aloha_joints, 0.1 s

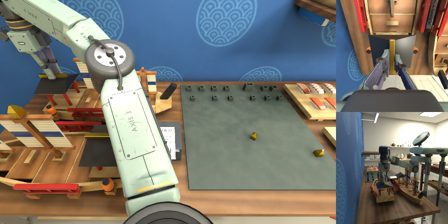R joints -15 110 -82 46 -81 109 -27, 725 407 184, 0 -1 -100, -100 0 0, 12. Torso joints 620. Base. Head 0 46. Camera 237 0 491, 70 0 -72, 0 -100 0
[-0.262, 1.918, -1.435, 0.796, -1.413, 1.909, -0.463, 0.10, 0.620, 0.000, 0.000, 0.000, 0.002, 0.801]

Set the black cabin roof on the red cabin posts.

[-0.251, 1.910, -1.434, 0.817, -1.413, 1.901, -0.454, 0.00, 0.620, 0.000, 0.000, 0.000, 0.003, 0.801]
